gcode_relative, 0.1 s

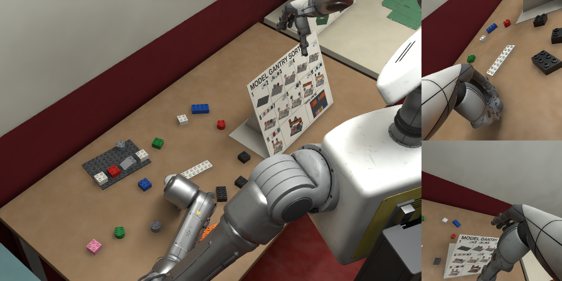R 560 -54 500, 0 0 -100, 100 0 0, 104, tips 9 -10 133, 25 112 135, 7 113 135, -11 113 131. L 463 298 22, 0 0 -100, -98 20 0, 23, tips 15 -30 134, 26 -69 136, 5 -69 135, -11 -43 66. Base. Camera -386 624 1306, 61 -30 -74, -37 -93 7

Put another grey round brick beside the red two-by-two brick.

T2 G91 G1 X3.1 Y2.6 Z10.6 A0.0 B0.0 C0.3 S7.1
T2 M100 (ring) 0.0 -0.5 -1.0
